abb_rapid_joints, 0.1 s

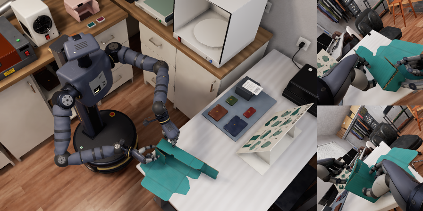R joints 37 46 -58 107 147 32 -3, 624 -117 883, 55 83 -3, 83 -55 -2, 32, tips 15 13 124, 15 77 126, 6 44 74, -10 40 66, -21 39 60. L joints 93 10 -85 71 62 -67 48, 671 -47 947, 7 -2 -100, -95 31 -7, 24, tips 15 -22 124, 14 -79 126, 6 -44 74, -9 -40 66, -21 -39 60. Torso joints 578. Base. Camera 1077 -697 2418, -34 46 -82, 82 57 -1
T_ROB_R: MoveAbsJ [36.6,46.3,-58.5,107.1,147.4,31.6,-2.7], vmax, fine, tool0;
T_ROB_R: g_MoveTo 32.0;
T_ROB_R: Set_thumb [15.2,13.1,124.4];
T_ROB_R: Set_index [15.2,76.7,125.6];
T_ROB_R: Set_middle [6.0,43.6,74.4];
T_ROB_R: Set_ring [-10.2,40.1,66.4];
T_ROB_R: Set_little [-21.1,39.2,59.9];
T_ROB_L: MoveAbsJ [93.3,10.1,-85.0,70.9,62.1,-66.8,47.5], vmax, fine, tool0;
T_ROB_L: g_MoveTo 24.0;
T_ROB_L: Set_thumb [14.8,-22.2,124.3];
T_ROB_L: Set_index [14.4,-78.8,126.1];
T_ROB_L: Set_middle [6.5,-43.8,74.4];
T_ROB_L: Set_ring [-9.5,-40.0,65.8];
T_ROB_L: Set_little [-21.2,-39.1,59.6];
Set_torso [578.5];
Set_base [0.0,0.0,0.0];

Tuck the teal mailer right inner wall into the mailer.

T_ROB_R: MoveAbsJ [38.1,45.4,-59.5,105.7,148.4,31.0,-3.8], vmax, fine, tool0;
T_ROB_R: g_MoveTo 32.4;
T_ROB_R: Set_thumb [15.3,12.9,125.0];
T_ROB_R: Set_index [15.2,78.1,125.6];
T_ROB_R: Set_middle [6.0,43.6,74.5];
T_ROB_R: Set_ring [-10.3,40.1,66.4];
T_ROB_R: Set_little [-20.8,39.2,60.0];
T_ROB_L: MoveAbsJ [92.8,10.0,-85.2,70.7,62.4,-66.7,47.2], vmax, fine, tool0;
T_ROB_L: g_MoveTo 6.9;
T_ROB_L: Set_thumb [14.9,-22.2,124.3];
T_ROB_L: Set_index [16.4,-65.3,124.6];
T_ROB_L: Set_middle [6.4,-43.1,73.7];
T_ROB_L: Set_ring [-9.5,-40.0,65.9];
T_ROB_L: Set_little [-21.0,-39.2,59.7];
